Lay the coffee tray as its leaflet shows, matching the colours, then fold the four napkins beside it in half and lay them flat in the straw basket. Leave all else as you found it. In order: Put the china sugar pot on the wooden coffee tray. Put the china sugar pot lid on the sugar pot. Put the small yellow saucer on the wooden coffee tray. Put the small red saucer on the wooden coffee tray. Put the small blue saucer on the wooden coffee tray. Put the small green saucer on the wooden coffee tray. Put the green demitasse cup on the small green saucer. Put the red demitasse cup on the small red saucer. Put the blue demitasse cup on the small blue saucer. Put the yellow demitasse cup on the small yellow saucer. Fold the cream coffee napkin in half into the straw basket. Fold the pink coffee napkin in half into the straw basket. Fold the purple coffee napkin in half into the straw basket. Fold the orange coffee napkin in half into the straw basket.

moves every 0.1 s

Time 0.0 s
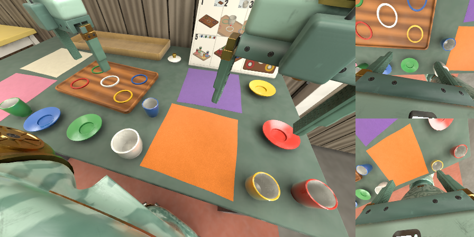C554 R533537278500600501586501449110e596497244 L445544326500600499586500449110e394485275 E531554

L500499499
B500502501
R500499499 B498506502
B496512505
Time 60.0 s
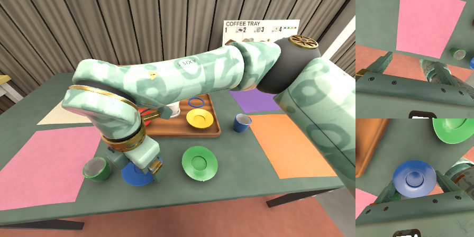C546 R482577282500600500581500441100e551524302 L400547271500600499599500510110e389488200 E494546

R523473519
R531483526
R536492529e540500502
R537496530e540501500
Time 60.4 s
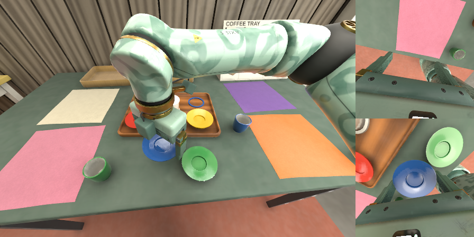C546 R494571292499600500581500441100e566520302 L399547271500600499599500510110e389488200 E494546

R537498530
R536498531
R534498533
R532498535
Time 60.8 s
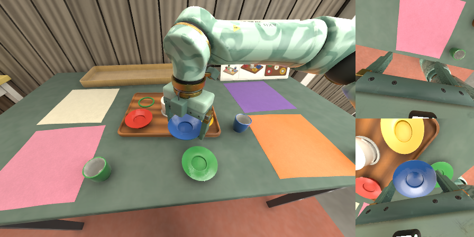C546 R509570306500600500581500441100e582519300 L399547271500600499599500510110e389488200 E494546

R528499538500501500500
R524499541
R518499543501502499500
R513500545501503499500
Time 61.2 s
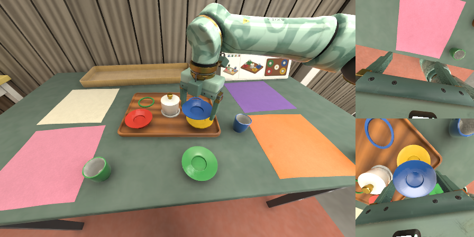C546 R520569324500600499580500439100e588518298 L399547271500600499599500510110e389488200 E494546

R506500547501504500500
R502501547501504500500
R501502544501503500500
R501504540501503500500
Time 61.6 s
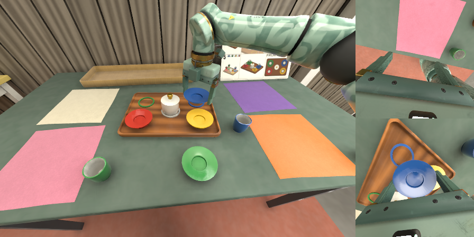C546 R523570346499600499576500435100e581519300 L400547271500600499599500510110e389488200 E494546

R502507533
R504509527
R505509521
R504509514
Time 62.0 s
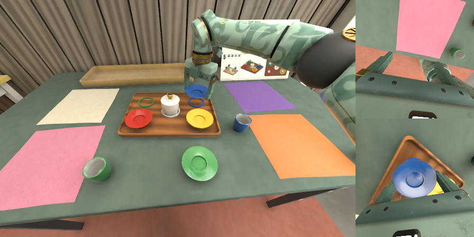C546 R525574357499600499575500434100e573522302 L400547271500600499599500510110e389487200 E494546

R502505507
hold
hold
hold
R500503499
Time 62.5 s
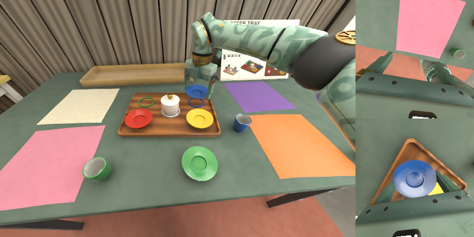C546 R525575358500600500575500434100e572523303 L400547271500600499599500510110e389488200 E494546

R500507499
R501509499
R501510498
R500510498
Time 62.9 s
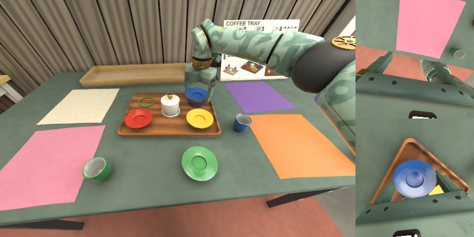C546 R525579358500600500575500434100e573525303 L400547271500600499599500510110e389488200 E494546

R500510499
R500509499
R500508499
R500506499
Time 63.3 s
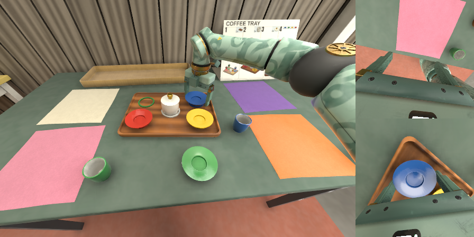C546 R525583358500600500575500434100e573527304 L400547271500600499599500510110e389488200 E494546

R500504499
hold
R500500500
hold
hold
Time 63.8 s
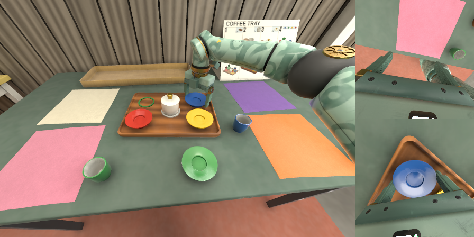C546 R525585358500600500575500434100e573528304 L400547271500600499599500510110e389488200 E494546

R500500499500500500511
hold
hold
hold
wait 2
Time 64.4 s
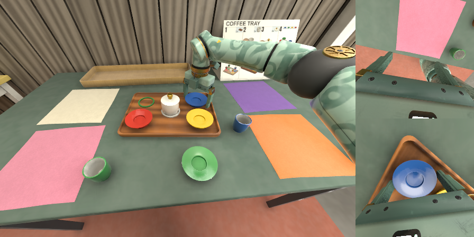C546 R525585358500600500575500434110e573528304 L400547271500600499599500510110e389488200 E494546

R500487500
R500474500
R501463499
R504458498500501500500
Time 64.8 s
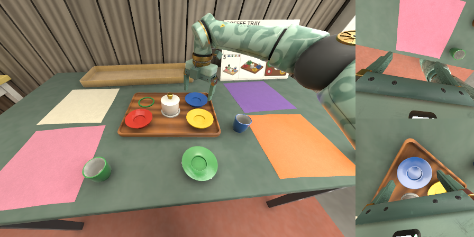C546 R525572358499600500575500434110e572523303 L400547271500600499599500510110e389488200 E494546

R516461493500503500500
R530469488500505500500
R541482483500507500500
R545494481499509499500
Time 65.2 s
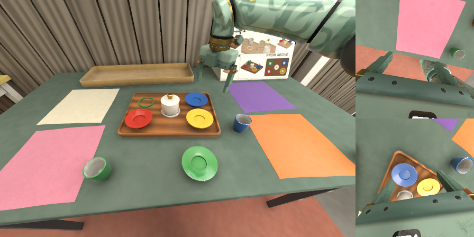C546 R539562352500600501569501428110e584514298 L399547271500600499599500510110e389488200 E494546

R547499480499509499500e547503484
R547499479499508500495
R548499479500509500500
R548500480500509500500
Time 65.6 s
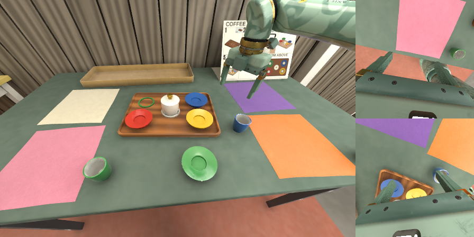C546 R560562344500600501559501419105e605516290 L399548271501600499599500510110e388488200 E494546

R547500480499508500500
R547499480499509499500
R548499480499509499500
R548500479499508500495
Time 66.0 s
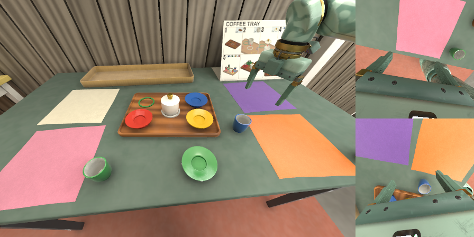C546 R581561336500600501548501412104e620518278 L399548271501600499599500510110e388488200 E494546

R547500480500508500500
R547499480499509499500
R547499480499509499500
R547499480500509499500
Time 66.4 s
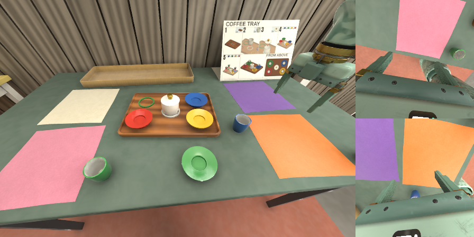C546 R599561328499600500537501407100e631522265 L399548271501600499599500510110e388488200 E494546

R547500480500508499500
R548500481499508499495
R548500481499509500500
R547499480500509499500
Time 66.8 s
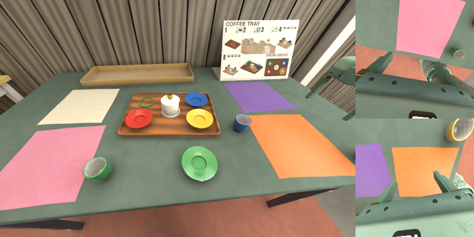C546 R622561318499600500524501403095e638527252 L399548271500600499599500510110e388488200 E494546

R548499480500509499495
R547499481499509499500
R547500481499508499500
R548500480500508499500
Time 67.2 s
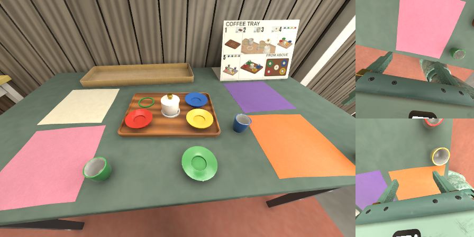C546 R643561310499600501511501401090e641534244 L399548271500600499599500510110e388488200 E494546

R548502480500509499500
R547504480499509499500
R543507481499508499497
R539511482499507498497
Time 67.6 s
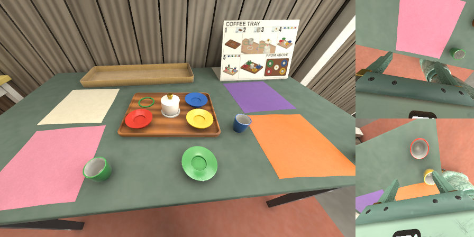C546 R662563302499600500498500400087e643539239 L399548271500600499599500510110e388488200 E494546

R534513485499505498500
R528513487500504499500e501500492 Le501500500
R522512489500503499500
R518510491500503499500
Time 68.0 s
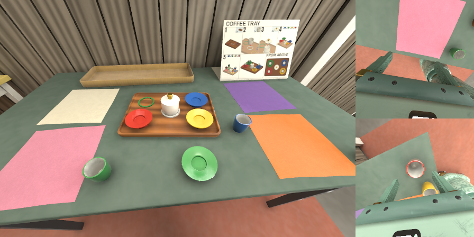C546 R673569296499600500493500400087e643539236 L399547271500600499599500510110e389487200 E494546

R510505495
hold
hold
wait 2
L499499500501500499500
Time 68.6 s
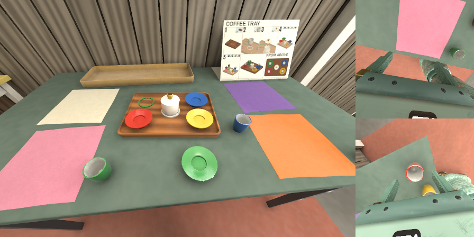C546 R675570296500600500492500400087e643539235 L399547271500600499599500510110e389487200 E494546

L498499500502500498500
L497498500503500498500e492511494
L496497501505500497500e488516492
L495498502506500495500e487520491
